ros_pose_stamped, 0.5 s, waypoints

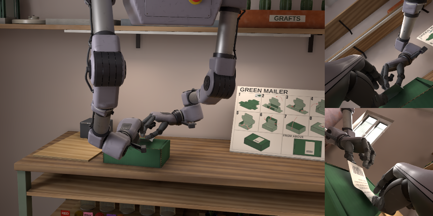R 270 14 88, 0 65 -76, -9 75 65, 5, tips 17 41 122, 22 61 126, 5 61 125, -11 40 66, -27 37 59. L 187 59 113, 75 -39 -53, -47 25 -85, 19, tips 15 -27 124, 22 -62 125, 5 -61 125, -11 -40 63, -27 -38 57. Base. Camera -1328 380 495, 95 -26 -18, -26 -97 2
right_pose: {position: {x: 0.2699, y: 0.0139, z: 0.0882}, orientation: {x: -0.042, y: 0.936, z: 0.348, w: 0.016}}
right_gripper: {position: 0.0049}
right_thumb: {thumb_x: 0.0174, thumb_y: 0.0407, thumb_z: 0.1222}
right_index: {index_x: 0.0216, index_y: 0.0605, index_z: 0.1257}
right_middle: {middle_x: 0.0050, middle_y: 0.0606, middle_z: 0.1251}
right_ring: {ring_x: -0.0113, ring_y: 0.0401, ring_z: 0.0663}
right_little: {little_x: -0.0270, little_y: 0.0372, little_z: 0.0593}
left_pose: {position: {x: 0.1873, y: 0.0594, z: 0.1129}, orientation: {x: -0.453, y: 0.747, z: -0.415, w: 0.253}}
left_gripper: {position: 0.0192}
left_thumb: {thumb_x: 0.0149, thumb_y: -0.0271, thumb_z: 0.1244}
left_index: {index_x: 0.0218, index_y: -0.0617, index_z: 0.1252}
left_middle: {middle_x: 0.0050, middle_y: -0.0610, middle_z: 0.1251}
left_ring: {ring_x: -0.0114, ring_y: -0.0400, ring_z: 0.0632}
left_little: {little_x: -0.0271, little_y: -0.0375, little_z: 0.0571}
base: {forward: 0.0000, left: 0.0000, turn_left: 0.000}

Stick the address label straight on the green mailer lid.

right_pose: {position: {x: 0.2697, y: 0.0129, z: 0.0846}, orientation: {x: -0.042, y: 0.937, z: 0.345, w: 0.018}}
right_gripper: {position: 0.0325}
right_thumb: {thumb_x: 0.0115, thumb_y: 0.0124, thumb_z: 0.1267}
right_middle: {middle_x: 0.0050, middle_y: 0.0602, middle_z: 0.1255}
right_ring: {ring_x: -0.0113, ring_y: 0.0401, ring_z: 0.0665}
right_little: {little_x: -0.0271, little_y: 0.0373, little_z: 0.0597}
left_pose: {position: {x: 0.1829, y: 0.0616, z: 0.1250}, orientation: {x: -0.453, y: 0.748, z: -0.414, w: 0.253}}
left_gripper: {position: 0.0179}
left_thumb: {thumb_x: 0.0149, thumb_y: -0.0288, thumb_z: 0.1244}
left_index: {index_x: 0.0220, index_y: -0.0610, index_z: 0.1252}
left_middle: {middle_x: 0.0050, middle_y: -0.0613, middle_z: 0.1251}
left_ring: {ring_x: -0.0115, ring_y: -0.0398, ring_z: 0.0652}
left_little: {little_x: -0.0272, little_y: -0.0378, little_z: 0.0591}
base: {forward: 0.0000, left: -0.0001, turn_left: 0.000}
